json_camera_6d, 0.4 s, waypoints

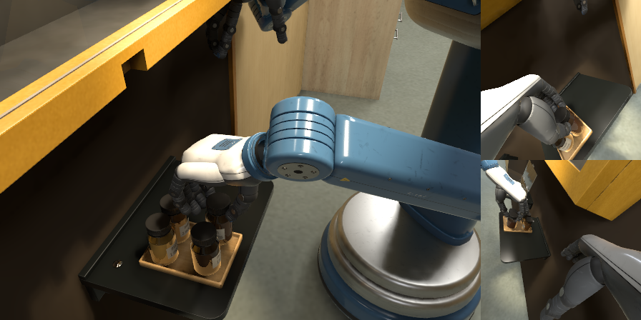R 27 -275 890, 2 78 62, -89 29 -34, 136, tips 21 -15 175, 30 148 177, 6 149 178, -18 150 173, -40 147 146. L -37 78 686, -11 71 69, 77 50 -40, 35, tips 21 -38 176, 30 -95 179, 5 -94 178, -18 -89 173, -39 -91 155. Camera 598, -2 -79 -62
{"right": {"position": [0.027, -0.275, 0.890], "rotation": [0.449, 0.547, -0.707, -0.893, 0.293, -0.340], "gripper": 0.136, "thumb": [0.021, -0.015, 0.175], "index": [0.030, 0.148, 0.177], "middle": [0.006, 0.149, 0.178], "ring": [-0.018, 0.150, 0.173], "little": [-0.040, 0.147, 0.146]}, "left": {"position": [-0.037, 0.078, 0.686], "rotation": [0.631, -0.486, 0.604, 0.768, 0.504, -0.396], "gripper": 0.035, "thumb": [0.021, -0.038, 0.176], "index": [0.030, -0.095, 0.179], "middle": [0.005, -0.094, 0.178], "ring": [-0.018, -0.089, 0.173], "little": [-0.039, -0.091, 0.155]}}

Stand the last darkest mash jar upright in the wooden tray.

{"right": {"position": [0.027, -0.275, 0.890], "rotation": [0.449, 0.547, -0.707, -0.893, 0.292, -0.341], "gripper": 0.136, "thumb": [0.021, -0.015, 0.175], "index": [0.030, 0.148, 0.177], "middle": [0.006, 0.149, 0.178], "ring": [-0.018, 0.150, 0.173], "little": [-0.040, 0.147, 0.146]}, "left": {"position": [-0.036, 0.080, 0.684], "rotation": [0.627, -0.487, 0.608, 0.772, 0.494, -0.401], "gripper": 0.020, "thumb": [0.022, -0.051, 0.173], "index": [0.029, -0.085, 0.176], "middle": [0.006, -0.089, 0.177], "ring": [-0.018, -0.089, 0.173], "little": [-0.039, -0.091, 0.155]}}
